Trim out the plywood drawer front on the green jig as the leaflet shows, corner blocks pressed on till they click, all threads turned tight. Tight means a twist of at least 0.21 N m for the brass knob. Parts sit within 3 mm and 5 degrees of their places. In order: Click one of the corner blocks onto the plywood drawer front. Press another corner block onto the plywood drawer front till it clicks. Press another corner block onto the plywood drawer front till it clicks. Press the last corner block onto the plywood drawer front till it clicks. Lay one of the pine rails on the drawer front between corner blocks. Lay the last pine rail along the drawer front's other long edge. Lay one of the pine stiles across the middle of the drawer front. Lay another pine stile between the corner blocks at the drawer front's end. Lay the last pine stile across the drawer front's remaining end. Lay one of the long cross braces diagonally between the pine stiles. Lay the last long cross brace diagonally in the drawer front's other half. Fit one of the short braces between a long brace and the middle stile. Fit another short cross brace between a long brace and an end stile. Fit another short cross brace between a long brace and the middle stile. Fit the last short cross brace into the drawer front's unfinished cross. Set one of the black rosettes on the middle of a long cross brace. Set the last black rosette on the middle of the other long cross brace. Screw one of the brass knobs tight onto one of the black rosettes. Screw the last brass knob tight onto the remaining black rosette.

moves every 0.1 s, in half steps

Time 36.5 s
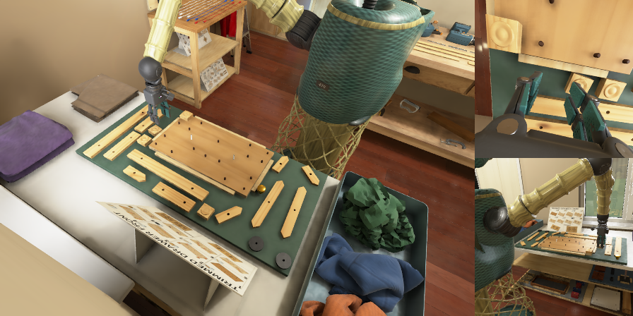C550 R423690467500600500442500419053e466550543

hold
hold
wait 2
R494498484500502500500
R485498470500504500500
R479500461502504501500
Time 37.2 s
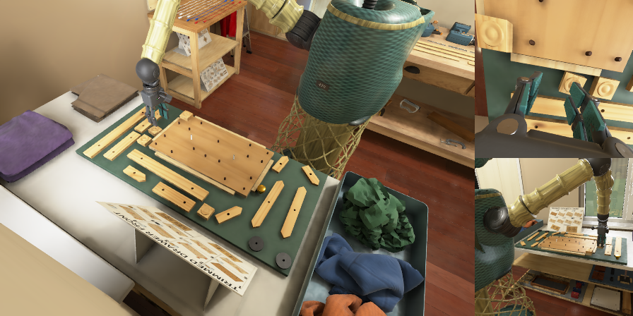C550 R421690462500600500440500420053e466551540

R478502458500506500500e490516466
R479500463e491516474
R484500474500504500500e495512479
R493498485
hold
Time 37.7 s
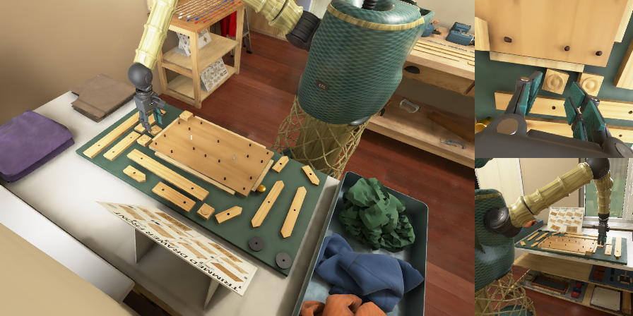C550 R417691455500600500437501422053e464554533

hold
hold
R500516500
R500530500
R500534500
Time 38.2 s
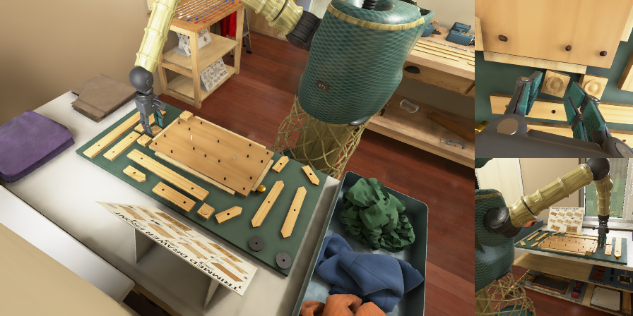C550 R417694455500600500437500422053e463556532

R500526500
R500518500
R500508500
hold
R503500500
hold
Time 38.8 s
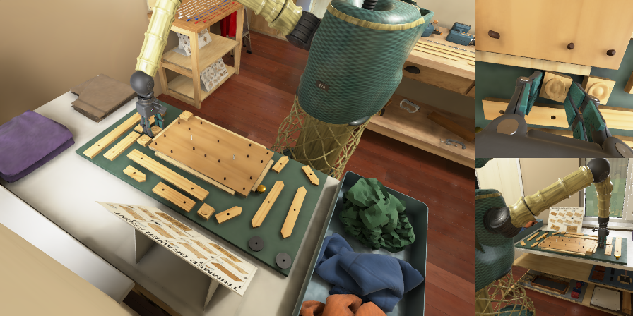C550 R417698456500600500437500422053e462558530

hold
R500498500502500501460
R500498500502500501460
R501498498500500500460
R501500498500500500490
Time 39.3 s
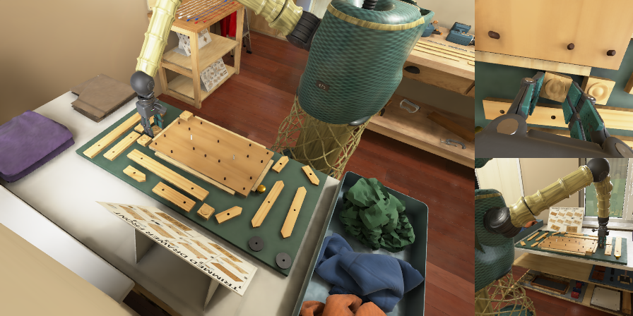C550 R417698455500600501437500422044e462558530

R500496500500500500490
R502476501500500500490
R502454497
R506432485500496500500
R510426468500492500500e515470506
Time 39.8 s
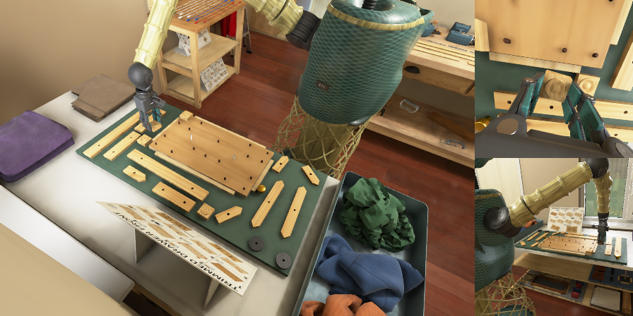C550 R417687453500600500439500421044e465553532

R517442441500488500500e509480480
R522468417500486500500e504494449
R521498415500484500500e499508436
R520518426500486500500e495520441
R513530453500492500500
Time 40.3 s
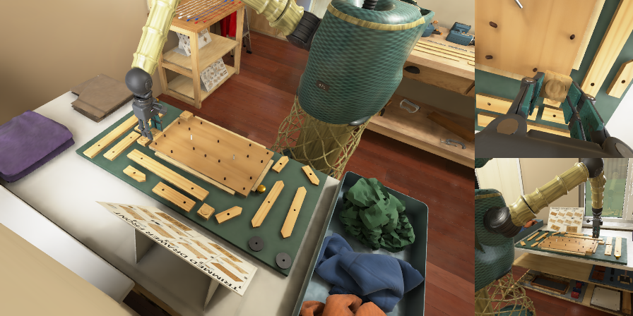C550 R422684434500600501449501414044e466552520

R506532477500496500500
R503520492
R501506498
hold
hold
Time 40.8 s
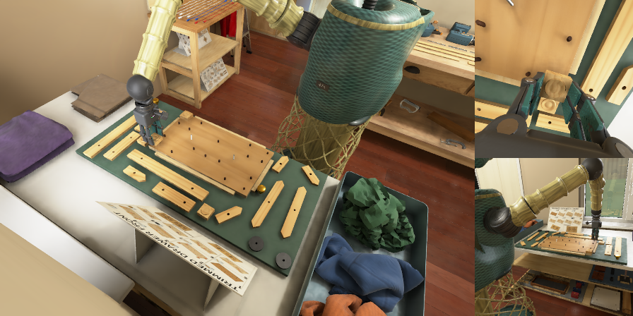C550 R422688432500600501450501413044e465555516

R500510500
R498520499
R498522499
R500520500
R502518501499500502500
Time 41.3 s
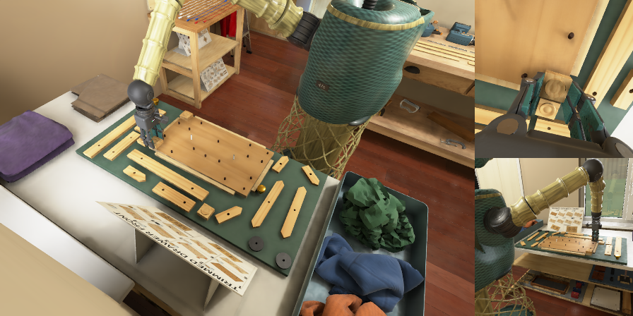C550 R422693432500600501450501413044e464557514

R502518501
R501518498
R500524500
R500526500
hold
hold
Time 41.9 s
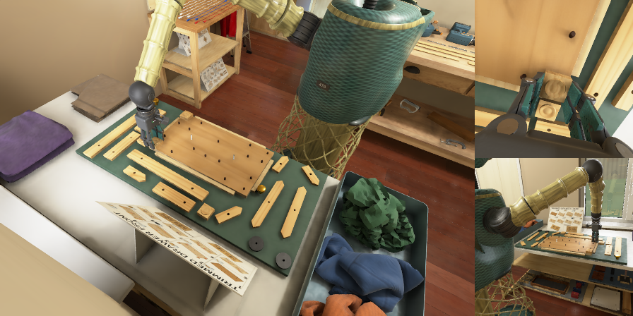C550 R422694432499600500450500413044e463558513

R502508501
R502496501
R503494500
hold
R501494498
hold
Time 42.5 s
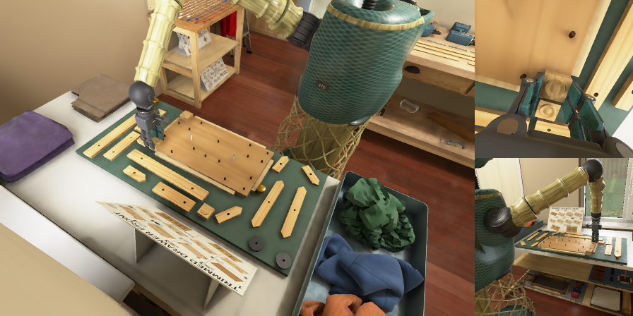C550 R422694432499600500450500413044e464558513

hold
R501494498500500500510
R501494498501500498509
hold
hold
R502494501500500500500
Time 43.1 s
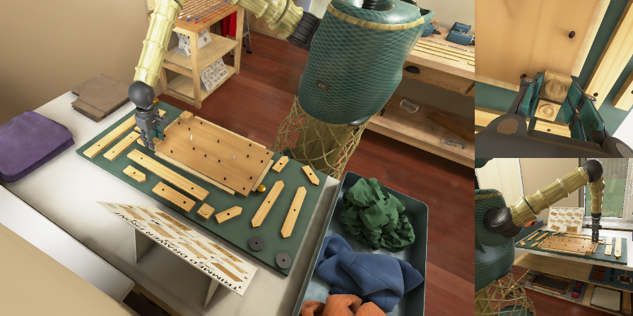C550 R422693432499600500450500413052e464558513

R502494501
hold
hold
R500490500
R500468500
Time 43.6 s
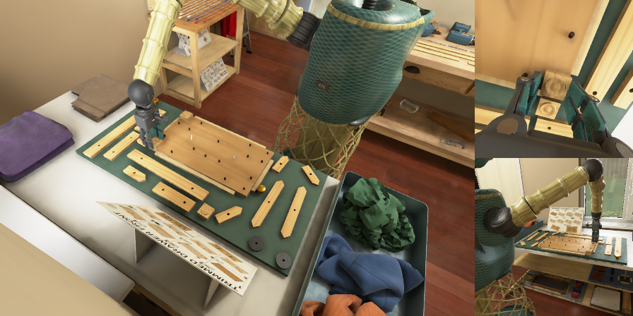C550 R422692432500600500450500413053e464557514

R489452505e503486527
R469450517500502500500e497492535
R453474525498504499500
R448506525498504499500
R459530520
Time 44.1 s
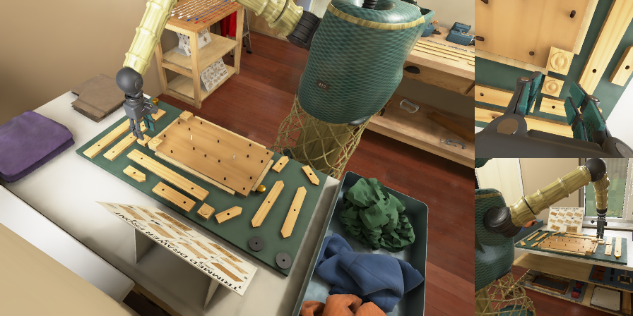C550 R412686437500600500448500414053e463557521

R479536509502502501500
R495526504
R500510500
R502502501500500500500
hold
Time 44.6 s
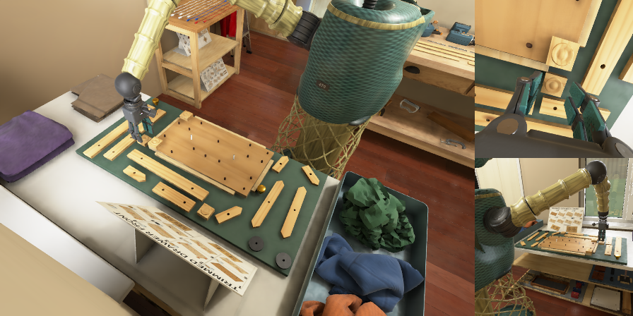C550 R410690438500600500448500415053e461560520

hold
R501512498
R500524500
R500526500
R500522500
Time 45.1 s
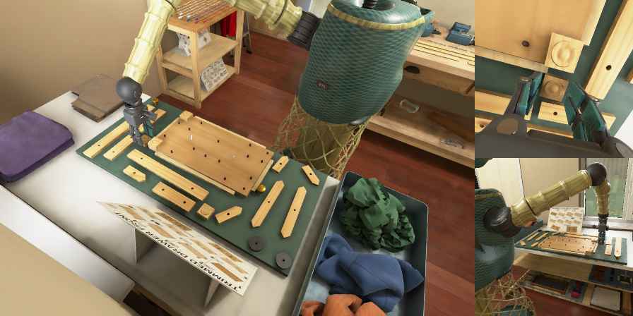C550 R410695438500600500448500415053e461563518

R502514501
R502508501
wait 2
R501498498
hold
R501498498500500500460
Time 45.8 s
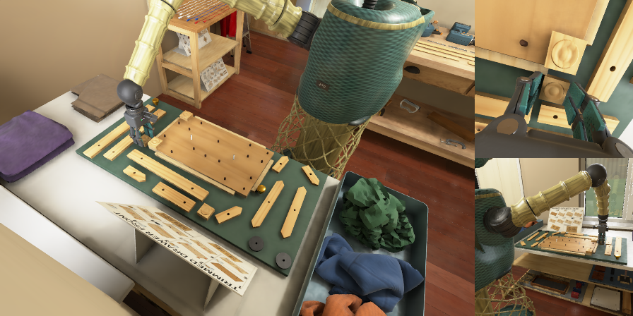C550 R410697438500600500448500415053e460564517

R500498500500500500460
R500500500500500500460
R501500498500500500490
R501496498500500500490
R503476500500500500490
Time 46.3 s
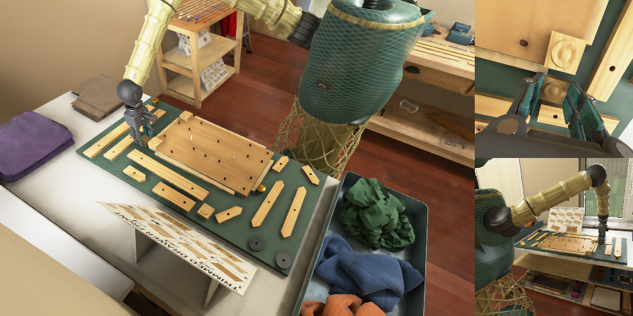C550 R410697438500600500448500415044e460564517

R506450499
R519428491e517460517
R535420481e521454512
R562442468e523454494
R584470454e524458473
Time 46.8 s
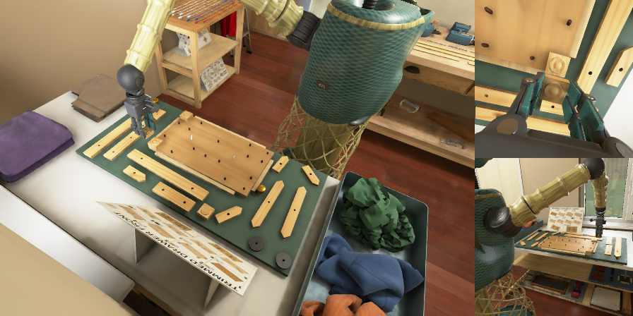C550 R417680434500600500448500415044e465553520

R594490446e524466458
R595496445500498500500e525470454
R597500446500498500500e525474451
R596500447e526476450
R596498447e528476446
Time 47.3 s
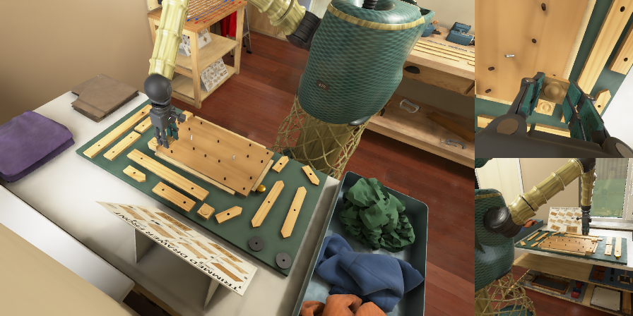C550 R440679421499600500448500414044e472544507

R597500446e529478445
R597498446
R596500447500498500500
R594500446
R596500447
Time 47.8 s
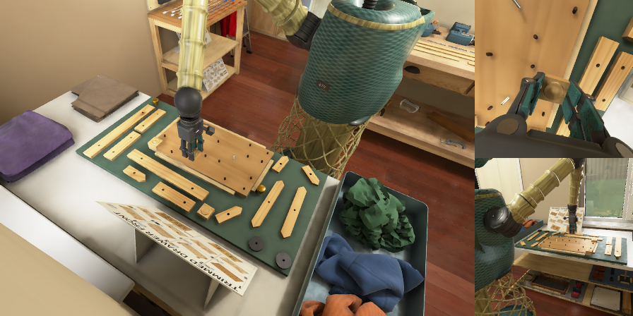C550 R469679405499600501449500414044e482538490

R596498447e535490444
R596498447e536494445
R596500447500498497500e541494441
R596500447e545492439
R597500446e545494439
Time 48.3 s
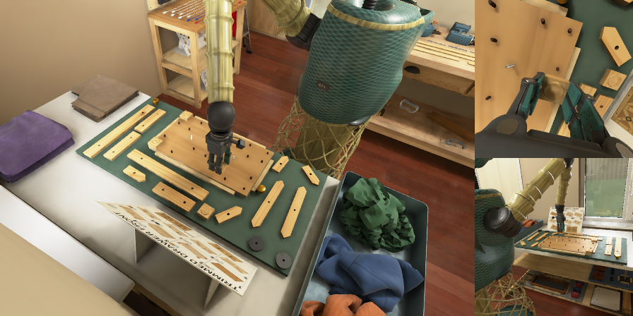C550 R495679390500600501450500414044e494535473

R593502448e547498440
R585510452500498500500e545504443
R572520460e538512446
R548532473e524516456
R526534487e512518469
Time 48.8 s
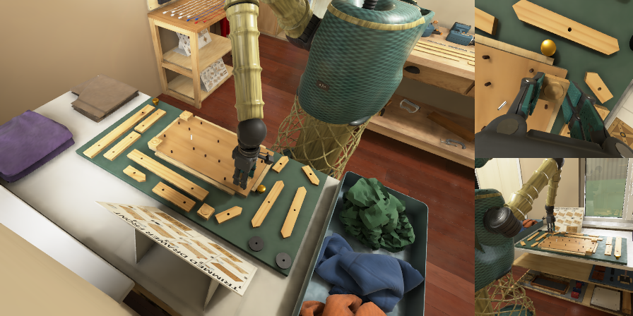C550 R516683378499600501451500413044e505537458

R511522495
hold
hold
hold
hold
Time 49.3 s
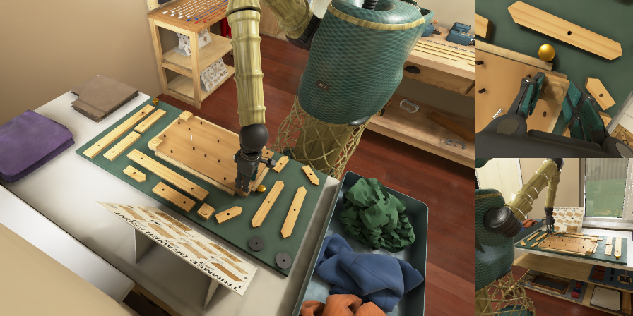C550 R517686377500600500450500413044e506538456

R497500500
hold
hold
hold
R501510498
R502520497
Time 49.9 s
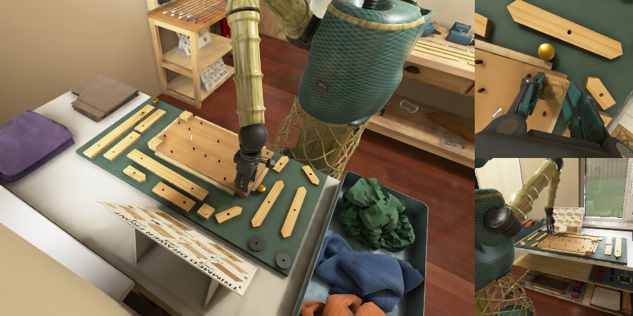C550 R517687377500600501450500413044e506539455

R500522497
R498520499497500500500
R500518500
R502518501
R500520500
